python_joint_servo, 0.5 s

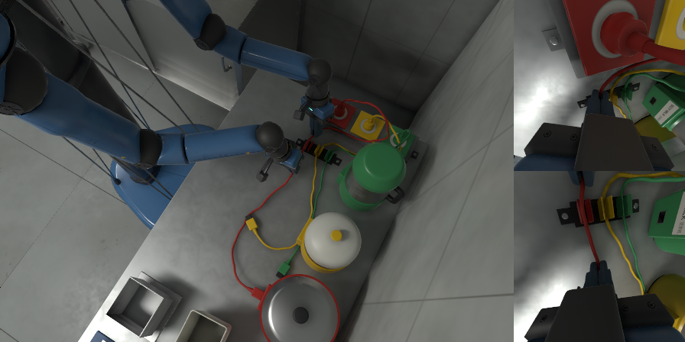R joints -22 14 80 -5 -76 -55, 566 -37 37, 33 5 -94, 92 -22 31, 6. L joints -5 22 69 18 -80 59, 604 99 41, 16 -32 -93, 80 -52 31, 5. Torso joints 756. Base. Camera 609 -449 1174, -12 31 -94, 96 28 -4
right.servo_j([-0.386, 0.251, 1.402, -0.081, -1.322, -0.960])
right.gripper.move(0.006)
left.servo_j([-0.094, 0.392, 1.201, 0.312, -1.405, 1.036])
left.gripper.move(0.005)
torso.move(0.756)
base.move(0.000, 0.000, 0.000)

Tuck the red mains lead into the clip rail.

right.servo_j([-0.381, 0.257, 1.329, -0.082, -1.257, -0.960])
right.gripper.move(0.007)
left.servo_j([-0.097, 0.411, 1.102, 0.308, -1.324, 1.023])
left.gripper.move(0.007)
